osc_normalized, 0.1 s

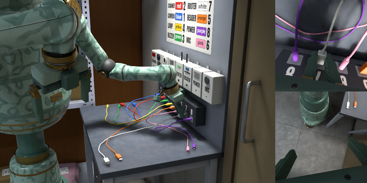R 357 -233 1165, -24 26 -93, 39 91 16, 110. L 468 436 909, 28 24 -93, -64 77 1, 16. Base. Camera 766 -740 1394, -38 88 -30, 92 39 -2

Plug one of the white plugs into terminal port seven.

[0.000, 0.000, 0.000, 0.000, 0.000, 0.000, -1.00, 0.006, 0.009, 0.001, 0.000, 0.000, 0.000, 1.00, 0.000, 0.000, 0.000]
